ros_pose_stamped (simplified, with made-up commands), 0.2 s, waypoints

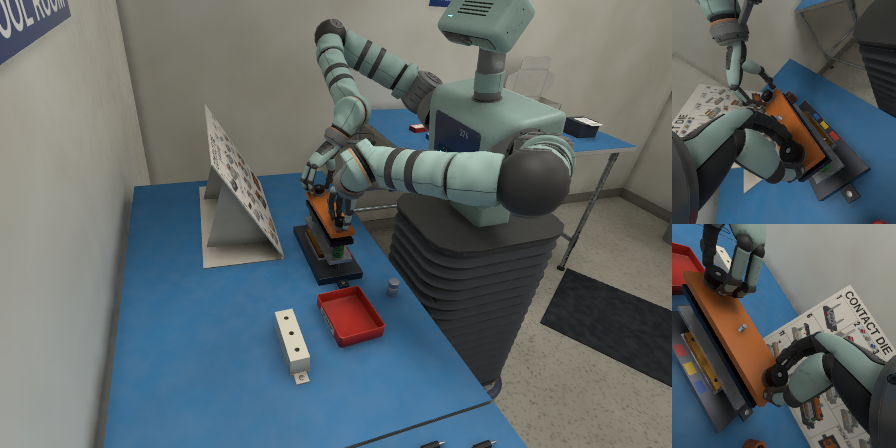R 437 -77 151, 0 -1 -100, 95 30 0, 35, tips 12 15 104, 20 63 105, 6 63 105. L 437 83 150, 0 1 -100, -7 100 1, 35, tips 13 -16 104, 20 -63 105, 5 -63 105. Base. Camera 732 786 619, -32 -78 -53, -94 33 7
right_pose: {position: {x: 0.4366, y: -0.0769, z: 0.1514}, orientation: {x: 0.590, y: 0.808, z: -0.004, w: 0.003}}
right_gripper: {position: 0.0348}
right_thumb: {thumb_x: 0.0124, thumb_y: 0.0152, thumb_z: 0.1044}
right_index: {index_x: 0.0204, index_y: 0.0626, index_z: 0.1053}
right_middle: {middle_x: 0.0055, middle_y: 0.0626, middle_z: 0.1049}
left_pose: {position: {x: 0.4368, y: 0.0832, z: 0.1501}, orientation: {x: 0.037, y: -0.999, z: -0.006, w: 0.000}}
left_gripper: {position: 0.0347}
left_thumb: {thumb_x: 0.0131, thumb_y: -0.0155, thumb_z: 0.1042}
left_index: {index_x: 0.0205, index_y: -0.0627, index_z: 0.1053}
left_middle: {middle_x: 0.0055, middle_y: -0.0630, middle_z: 0.1052}
base: {forward: 0.0000, left: 0.0000, turn_left: 0.000}

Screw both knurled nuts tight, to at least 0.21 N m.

right_pose: {position: {x: 0.4361, y: -0.0787, z: 0.1511}, orientation: {x: 0.291, y: 0.957, z: 0.000, w: 0.000}}
right_gripper: {position: 0.0346}
right_thumb: {thumb_x: 0.0125, thumb_y: 0.0149, thumb_z: 0.1044}
right_index: {index_x: 0.0204, index_y: 0.0618, index_z: 0.1052}
right_middle: {middle_x: 0.0055, middle_y: 0.0627, middle_z: 0.1049}
left_pose: {position: {x: 0.4345, y: 0.0821, z: 0.1499}, orientation: {x: 0.359, y: -0.933, z: -0.002, w: 0.001}}
left_gripper: {position: 0.0346}
left_thumb: {thumb_x: 0.0132, thumb_y: -0.0154, thumb_z: 0.1042}
left_index: {index_x: 0.0204, index_y: -0.0628, index_z: 0.1053}
left_middle: {middle_x: 0.0055, middle_y: -0.0631, middle_z: 0.1051}
base: {forward: -0.0002, left: -0.0004, turn_left: 0.001}
